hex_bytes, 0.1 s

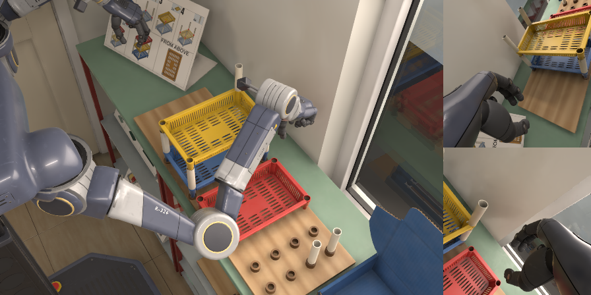R 166 905 789, 0 100 0, 61 0 79, 38, tips 15 20 124, 24 73 125, 6 73 125, -10 40 65, -22 39 59. L -265 888 1113, 0 100 0, -99 0 14, 32, tips 15 -23 124, 24 -70 125, 6 -70 125, -10 -40 66, -22 -39 59. Base. Camera 1215, 0 78 63, 100 0 0

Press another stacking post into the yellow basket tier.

71D75C86E80C7EA80C9B5800800800800800800800800800800800800800800800800800800800800800ABD800800800800800800800800800800800800800800800800800800
